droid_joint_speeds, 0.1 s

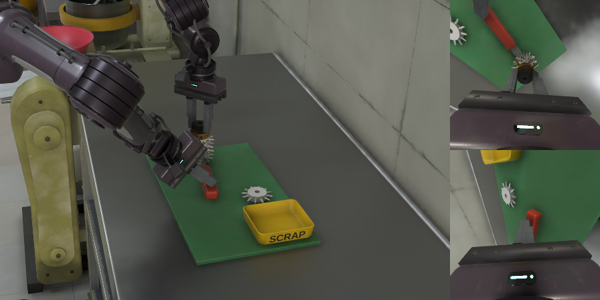R joints 75 52 -123 114 2 -49 11, 501 -151 47, 72 14 -69, -68 -12 -73, 0. L joints 109 -2 -134 80 -48 26 -141, 513 -2 108, 0 0 -100, -70 71 0, 30. Torso joints 745. Base. Camera 154 -1512 872, 24 85 -47, 97 -25 3

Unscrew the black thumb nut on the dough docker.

[0.00, 0.00, -0.01, 0.00, 0.01, 0.00, -0.01, 1.00, -0.23, 0.16, 0.37, -0.09, -0.43, -0.25, 1.53, 1.00, 0.001, 0.000, 0.000, 0.00]
